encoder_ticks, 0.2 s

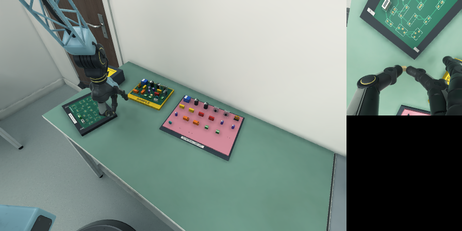R joints 16 37 9 118 -14 25 12, 625 -85 80, 2 -1 -100, 99 -14 2, 7, tips 0 -16 175, 30 95 176, 0 14 178, -30 97 176. Torso joints 562. Camera 96 -399 674, 66 4 -75, 7 -100 1
2233,2470,2155,3395,1890,2329,2183,7,0,-16,175,30,95,176,0,14,178,-30,97,176,562

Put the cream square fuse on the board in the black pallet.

2211,2477,2216,3394,1824,2337,2062,0,0,-10,173,30,95,176,0,3,173,-30,97,176,562
